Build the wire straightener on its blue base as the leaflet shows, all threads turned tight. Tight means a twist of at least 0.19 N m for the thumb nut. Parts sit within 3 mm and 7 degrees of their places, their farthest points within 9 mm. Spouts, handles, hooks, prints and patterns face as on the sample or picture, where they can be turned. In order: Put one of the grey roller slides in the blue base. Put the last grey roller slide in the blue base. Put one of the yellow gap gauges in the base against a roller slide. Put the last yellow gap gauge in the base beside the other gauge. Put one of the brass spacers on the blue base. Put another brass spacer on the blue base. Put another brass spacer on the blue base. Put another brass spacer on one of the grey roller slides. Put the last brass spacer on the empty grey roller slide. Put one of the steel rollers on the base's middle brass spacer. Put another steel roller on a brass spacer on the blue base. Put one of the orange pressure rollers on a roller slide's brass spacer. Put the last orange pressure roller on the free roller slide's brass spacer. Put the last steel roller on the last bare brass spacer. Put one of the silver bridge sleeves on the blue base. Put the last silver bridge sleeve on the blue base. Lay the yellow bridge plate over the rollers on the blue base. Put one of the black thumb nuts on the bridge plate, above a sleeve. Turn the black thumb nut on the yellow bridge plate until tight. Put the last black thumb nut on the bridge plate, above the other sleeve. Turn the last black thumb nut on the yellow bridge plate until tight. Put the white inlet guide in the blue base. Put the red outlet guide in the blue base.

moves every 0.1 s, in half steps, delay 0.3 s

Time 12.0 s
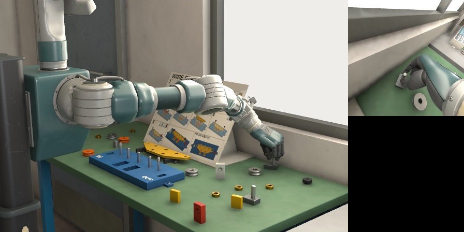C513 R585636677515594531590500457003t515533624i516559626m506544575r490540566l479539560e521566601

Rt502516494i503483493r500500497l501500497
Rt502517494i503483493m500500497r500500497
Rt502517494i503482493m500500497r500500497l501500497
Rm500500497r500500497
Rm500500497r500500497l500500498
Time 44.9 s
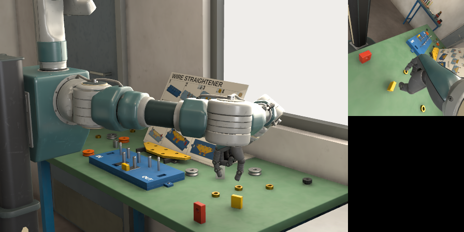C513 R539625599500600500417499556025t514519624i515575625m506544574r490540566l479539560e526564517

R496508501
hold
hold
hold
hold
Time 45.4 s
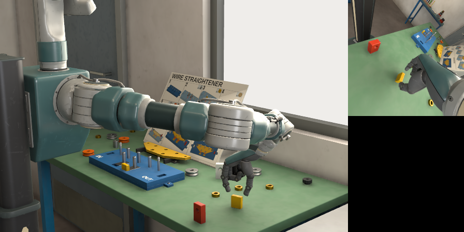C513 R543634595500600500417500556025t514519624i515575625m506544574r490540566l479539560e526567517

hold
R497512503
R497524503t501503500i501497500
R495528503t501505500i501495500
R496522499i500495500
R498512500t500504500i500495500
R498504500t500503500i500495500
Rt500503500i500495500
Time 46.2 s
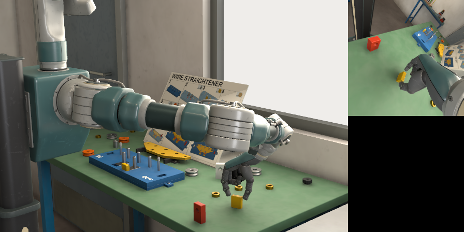C513 R543638596500600499417500556022t515521624i515573625m506544574r490540566l479539560e526568518

Rt500501500i500499500
Rt500505499i500495499l500500499
Rt501511497i502489497m500500497r500500497l500500497
Rt501516496i502484495l501500497
Rm500500497r500500497
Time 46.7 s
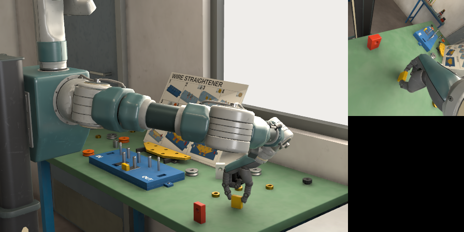C513 R543640596500600500417500556016t515525624i515568626m506544574r490540566l479539560e527568519

Rt501515496m500500497r500500497l501501498
R496490501i502485496m500500497l501500498
R496474501m500500497r500500497l500500498
R488448510m500500497r500500497l500500498e499482496
R472424523500502500500e498476491
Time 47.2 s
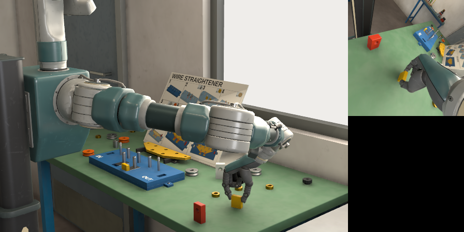C513 R543639596500600500417500556014t515526624i515566625m507544569r490540562l479540556e527568519

R450416540500504500500m500500497r500501497l500501498e500476498
R431432554500506500500e503486505
R417452568500508500500e510490521
R408472574500508500500m500501498r499501499l500501499e513494532
R405484577500508500500e517496543
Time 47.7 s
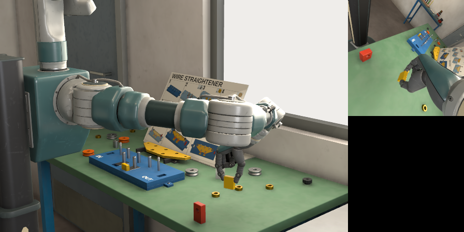C513 R538626600500600500418500557014t515526624i515566625m507544566r490540558l479540553e526564517

R405492577502508500500e518498549
R405498575502510500500r500502499e518498557
R405498575500510500500
R405500575500508500500
R405500577502508500500
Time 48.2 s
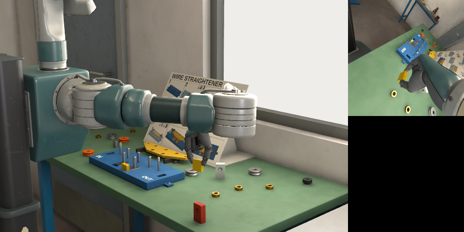C513 R516619619500600499422500562014t515526624i515566625m507545563r490542556l478542551e530563526

R405500575502510500500e511494589
R403498575502510500500e507488596
R405498575500508500500e500484602
R405500577500508500500e495486607
R405500577500510500500e486486612
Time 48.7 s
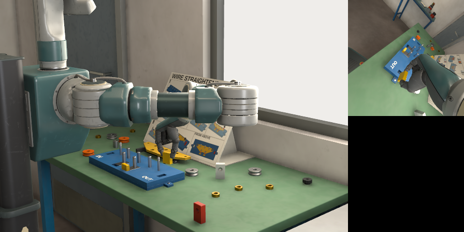C513 R491619640500600499427500569014t515526624i515566625m507545563r490543556l478542551e534562546

R403496577502510500500e477486612
R406504573502510498500e469490610
R407504576502510498500e461494610
R408514574502508500500e454500607
R410528572500508500500
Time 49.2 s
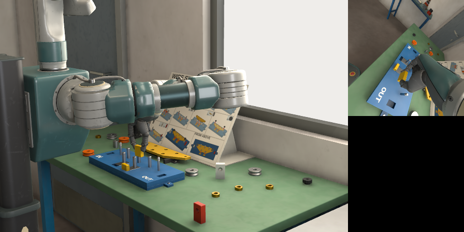C513 R467619660500600499433500574014t515526624i515566625m507545563r490543556l478542551e532557575

R431542554500506500500
R463550529502504500500
R490548506
R501530496
hold
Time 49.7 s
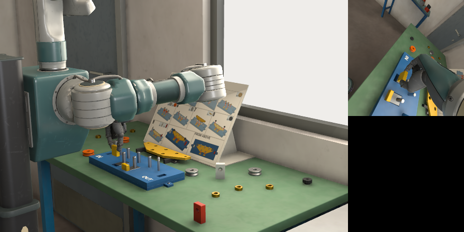C513 R447626676500600499437501578014t515526624i515566625m507545563r490543556l478542551e521558601

R498502500
hold
hold
hold
hold
R498504500502502500500
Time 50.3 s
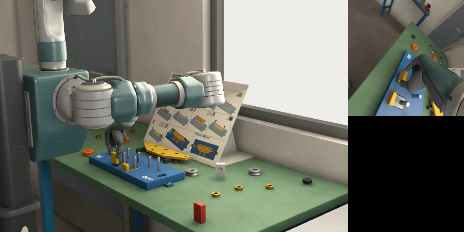C513 R447631677500600500438500578014t515526624i515566625m507545563r490543556l478542551e520563602

R496508499
R497512497502500500500
R496514499502500498500
R498520500
R498522500
R498518500
R498510500
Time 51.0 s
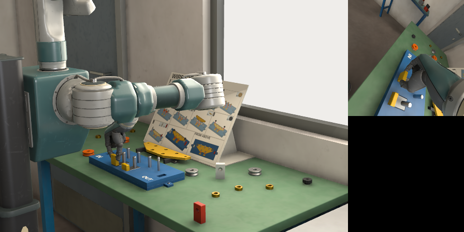C513 R447633677499600502438498579014t515526624i515566625m507545563r490543556l478542551e520565602

R498504500
hold
hold
R498500500t500511498i502488497
R498502500t500504499i501496499
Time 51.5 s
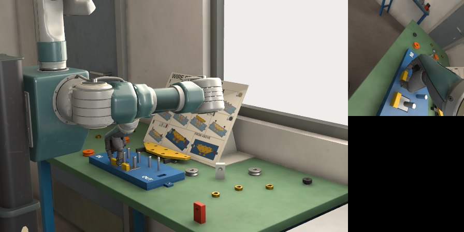C513 R447637677500600502438498579014t515527624i515567625m507545563r490543556l478542551e520567602

Rt500499500i500501500
Rt500499500i500501500
Rt500498500i500501500
Rt500498500i500502500
Rt500495500i500505500m500499502r500499501l500499501
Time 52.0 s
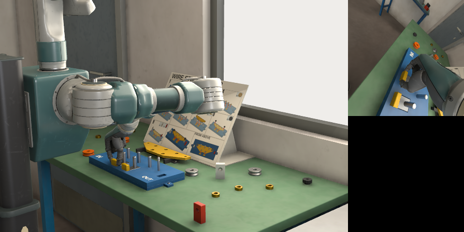C513 R447637677500600502438498579017t515525624i515569626m507545563r490543556l478542551e520567602

Rt500496500i500505500m500499506r500499502l500498504
Ri500503500m500498507r500498506l500499503
R498496500m500499507r500499504l501499505
R498484500m500500505r500497504l501499504
R496474499m500501504r500498504l501499504e500478502
R496470499
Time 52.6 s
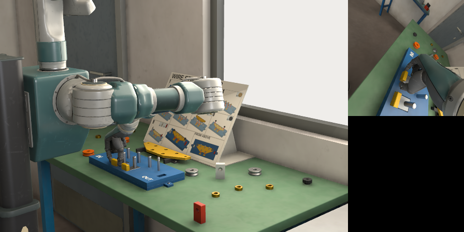C513 R447637677500600502438498579023t515520624i515574626m507543568r490542559l478540554e520567602

R496474499
Rr500501501l500500501
Rr500501501
Rr500501501
hold
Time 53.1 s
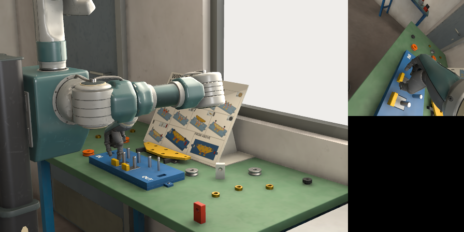C513 R447631676500600502438498579024t515520624i515574626m507544574r490539565l479539559e520563602

Rr500500501
hold
Ri500501500
Rt500494501i499507501
Rt500483502i499518501
Rt500474500i500525499
Rt501475498i501523497
hold
Rt500493498
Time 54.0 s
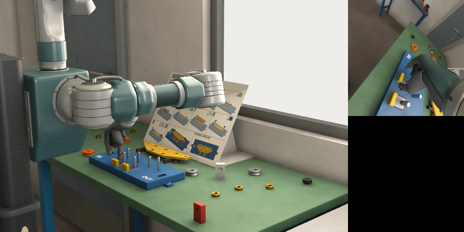C513 R447631676500600502438498579035t515513625i514583627m507544574r490540566l478539560e520563602

hold
hold
hold
R500498500t500502500i500496501
R507490497t500511501i500490501
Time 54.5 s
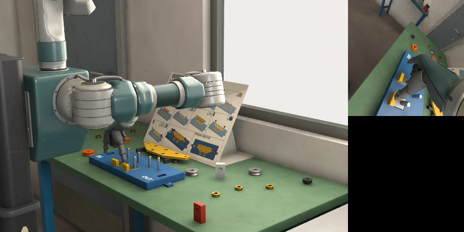C513 R447631676500600502438498579071t515488623i515605624m507544574r490540566l478539560e520563602

R519480490500502500500t500515501i500485500
R546478477500504500500t500514496i500486494
R573484465500506500500t500513490i500487487
R593490457498506500500t501513483i501488484
R598496454498506500500t501510487i501490489
R600500455498508500500t500507493i500495497
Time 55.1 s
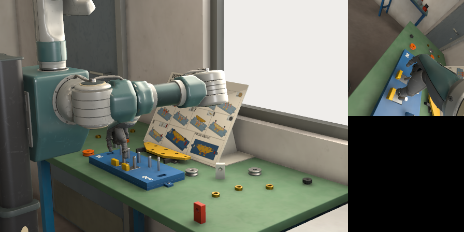C513 R452628675500600502439498580048t515503623i515589623m507544574r490540566l478539560e523561598

R598504456500508500500i500499499r500500499l500500499e526496411
R598504456500508500500t500503499i500498499r500501500l501500500
R600506457498508500500i501497499
R600508455498508500500t500504498i501494498m500500498r500500498l500500498
R600508455498508500500t500501500i500499500m499500500r500499500l500501500
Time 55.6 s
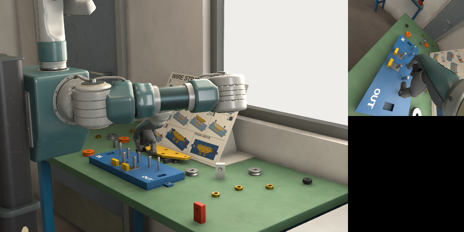C513 R477627663500600502445499583026t516518607i516575609m507544574r490540566l478539560e532560575

R598508456498508500500i500499500l500500501e504506427
R598510456498506500500t500503499i500497499m500500499r500500499l500500499e500506434
R598510456500506500500t500501500i500500501m500500501r500501500l500499500
R600512457500508500500i500502501
R600512457498508498500r500500501l500500501
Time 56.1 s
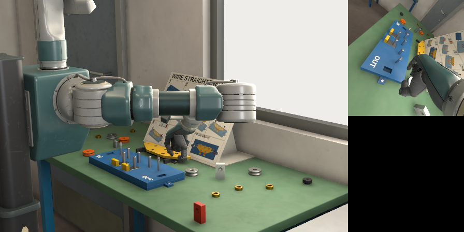C513 R502629651499600501451499587021t516521606i517571607m506544574r490540566l479539559e535562554

R598512456498508498500
R598512456498508500500e495508468
R598516456500508500500e495506474
R593526459500506500500
R580540462498506498500
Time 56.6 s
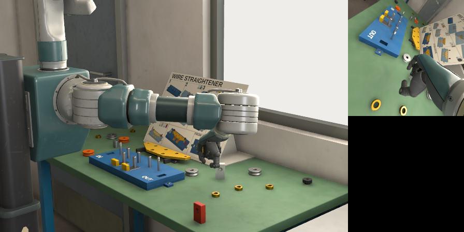C513 R528632640500600501456499590020t516522606i517572608m506544574r490540566l478539559e533566540

R546548477
R514548491
R498532502500500500500
R497514503
R498502502
